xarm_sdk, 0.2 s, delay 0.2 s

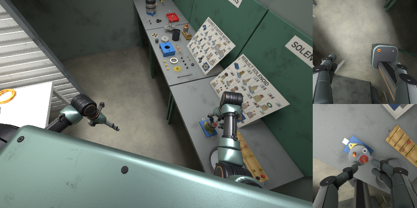R 482 -256 945, -5 -12 -99, -36 -92 13, 31, tips 0 -25 145, 12 23 146, -12 23 147. L 293 359 979, 0 0 -100, 0 -100 0, 126, tips 0 75 145, 12 -74 147, -12 -74 147. Base. Camera 118 18 1660, 49 12 -86, 25 -97 0
right.set_servo_cartesian([481.7, -256.3, 945.1, 172.6, 0.0, -21.5])
right.set_gripper_position(208)
right.move_thumb(0.0, -24.7, 145.2)
right.move_index(11.5, 23.2, 146.3)
right.move_middle(-11.5, 23.3, 146.7)
left.set_servo_cartesian([293.3, 359.3, 979.4, -179.9, -0.1, 0.1])
left.set_gripper_position(850)
left.move_thumb(0.0, 75.1, 145.4)
left.move_index(11.5, -74.1, 146.5)
left.move_middle(-11.5, -74.1, 146.5)
base.move(0.0, 0.0, 0.0)

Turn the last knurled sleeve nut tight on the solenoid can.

right.set_servo_cartesian([502.3, -254.5, 945.0, 172.7, -0.3, 31.1])
right.set_gripper_position(211)
right.move_index(11.5, 23.4, 146.3)
right.move_middle(-11.5, 23.1, 146.6)
left.set_servo_cartesian([293.0, 359.4, 979.3, -179.9, -0.1, 0.1])
base.move(-0.1, 0.0, 0.0)
